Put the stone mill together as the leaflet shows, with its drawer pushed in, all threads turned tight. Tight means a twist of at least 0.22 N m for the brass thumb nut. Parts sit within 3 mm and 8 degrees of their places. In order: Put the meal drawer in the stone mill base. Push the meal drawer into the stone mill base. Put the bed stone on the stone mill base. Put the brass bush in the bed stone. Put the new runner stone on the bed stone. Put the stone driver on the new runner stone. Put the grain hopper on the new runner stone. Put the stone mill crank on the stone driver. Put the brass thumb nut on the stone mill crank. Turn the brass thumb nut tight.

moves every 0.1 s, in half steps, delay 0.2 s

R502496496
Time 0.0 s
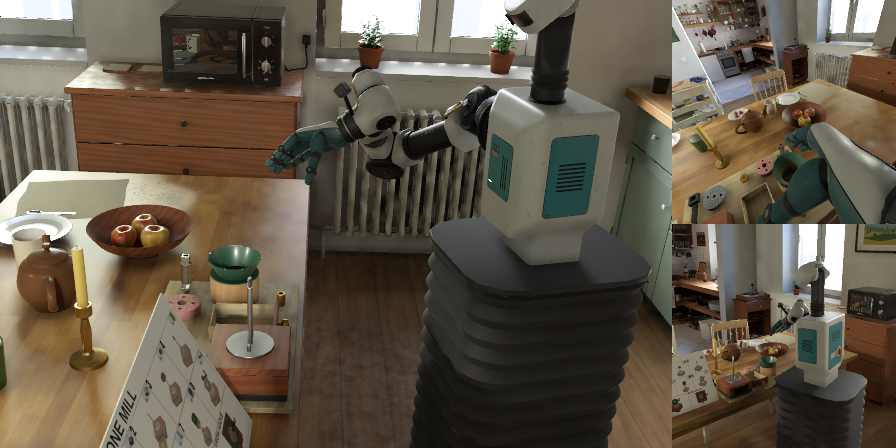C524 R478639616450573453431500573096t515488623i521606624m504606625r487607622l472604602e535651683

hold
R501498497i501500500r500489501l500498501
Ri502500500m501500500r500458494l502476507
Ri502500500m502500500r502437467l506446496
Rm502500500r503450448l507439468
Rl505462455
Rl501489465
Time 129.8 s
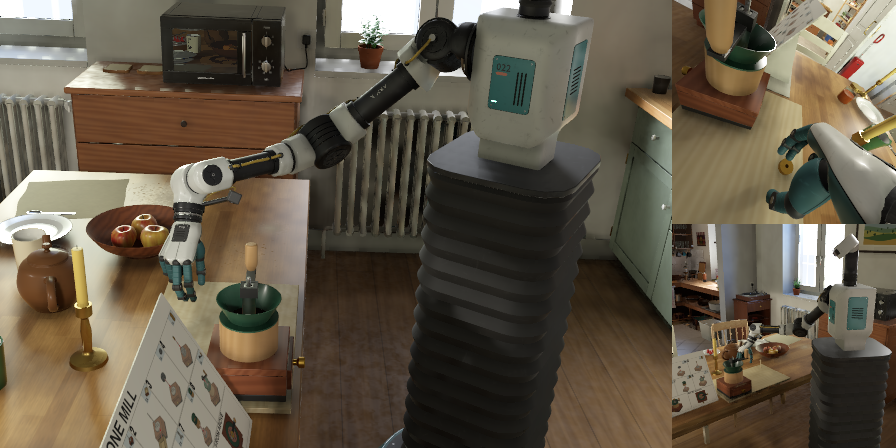C524 R431699599515599502474505404048t515515624i524578626m506579625r490541566l479540559e497636658

hold
hold
R497502495499510503500i500499500
R489508490499522505500t501506499i499496499m500497499r500500499
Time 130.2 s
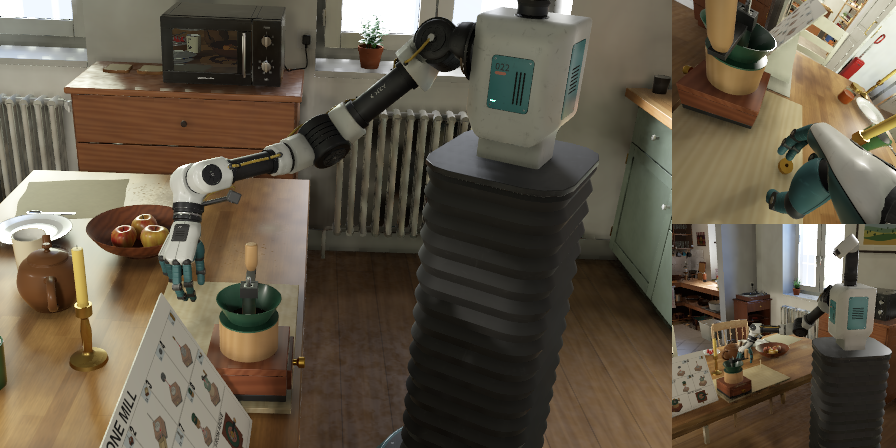C524 R430699599515599502475505403048t515515624i524578626m506579625r490541566l479540559e497636658

R486514485501528509500t500503500i500497500m500497500r500499500
R483516480500532512500t501508499i499496499m500496499r500500499
R482516478500536512500t500499500i500501500m500500501r500499500
R483516480503536512500t500499500i500501500m500500501r500501500
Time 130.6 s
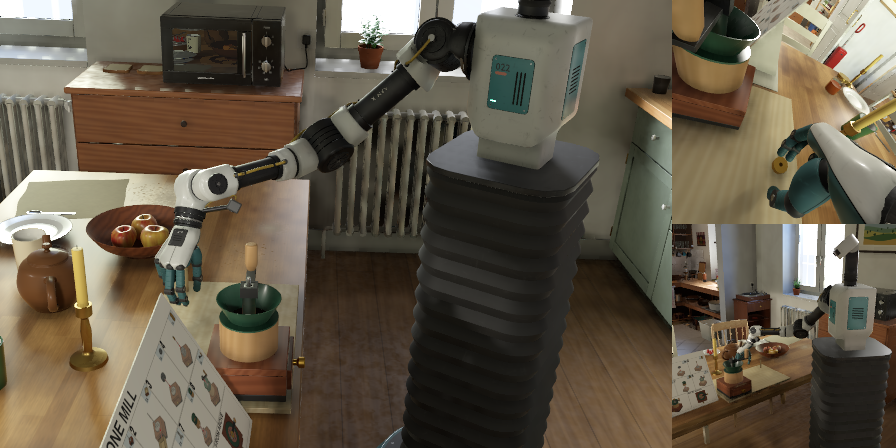C524 R427702596511599500459504409042t515519624i524575625m506576625r490540566l479540559e499638657

R481516481505536511500r500500501
R481516481503534510500t500499501m500499500
R486512481502528508500l500499501
R491508485501522506500
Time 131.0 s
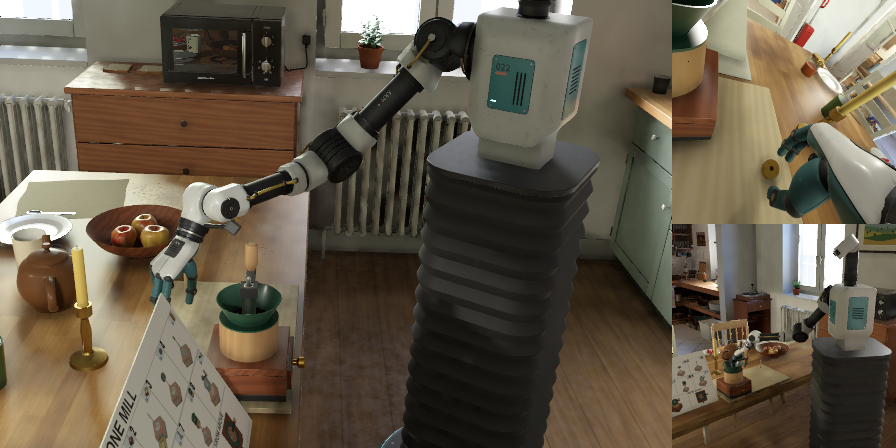C524 R422707592503600499436502423042t515519624i524576625m506576626r490540566l479540559e503642652

R496502493500512504500
R500498500501504502500r500500499
hold
hold
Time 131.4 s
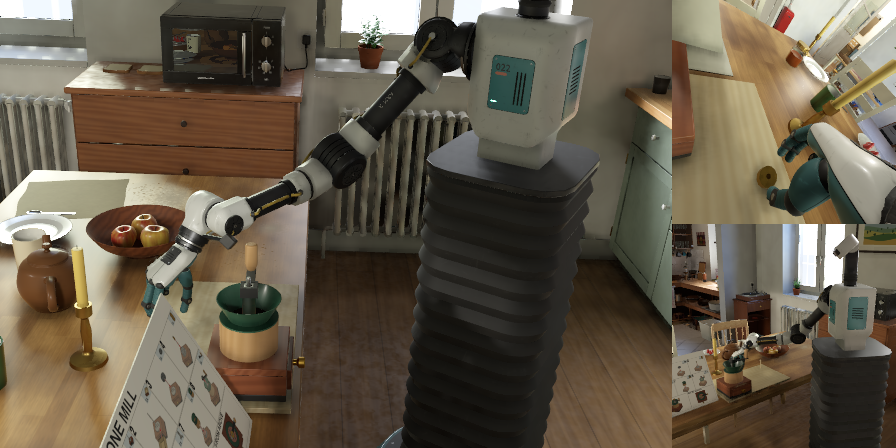C524 R420709589500600500426500433042t515518625i524576625m506575626r490540567l479539560e505642645

R504518502
R502538503498500501500
R501544502
R501538502
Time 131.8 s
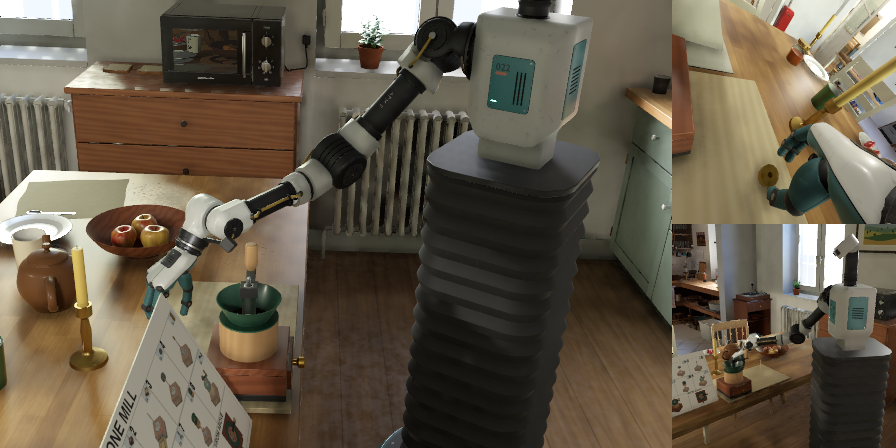C524 R420712590500600500426500433042t515518625i524576625m506575626r490540566l479539560e505642644

R503522501
hold
hold
hold
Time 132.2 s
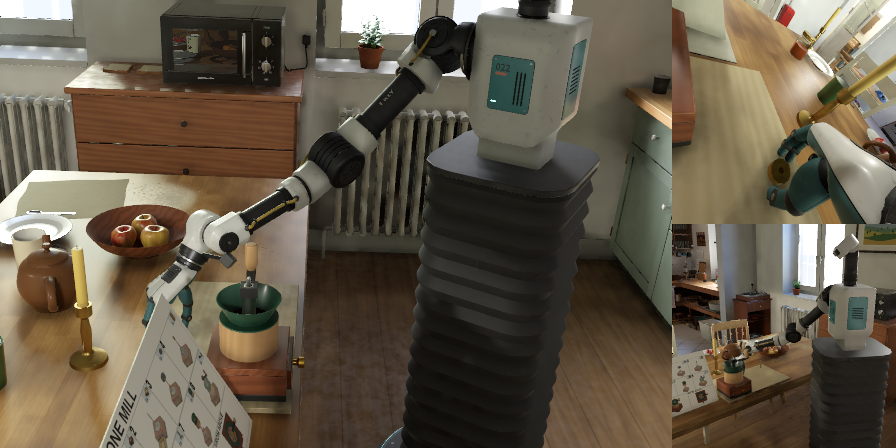C524 R419720590500600500426500433042t515518625i524576625m506575626r490540566l479539560e504639637

hold
hold
Rt500511500i500489500m500494500
hold
Rt500505500i500495500m500494500
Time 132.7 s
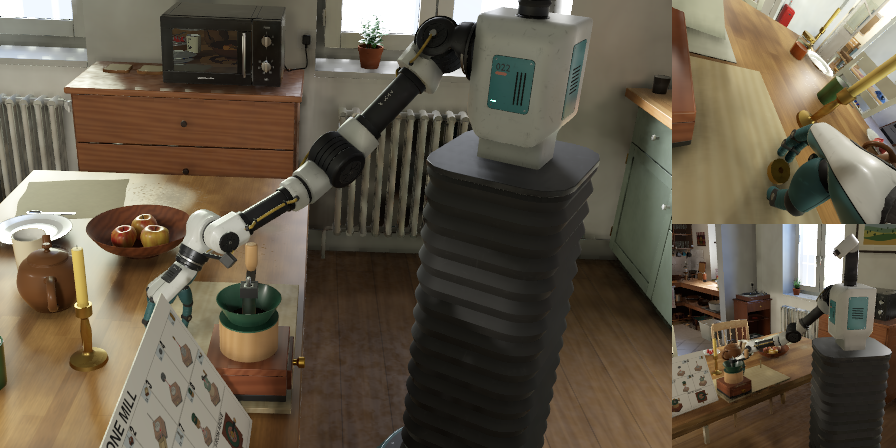C524 R419719590500600500426500433041t515519625i524575625m506575626r490540566l479539560e504639637

Rt500499500m500494500
Rt501506498i499496499m500498499l500500499
Rt501515496i499492498m500496497r500501498l500501498
Rt501517495i499492498m500495497r500500497l501500497
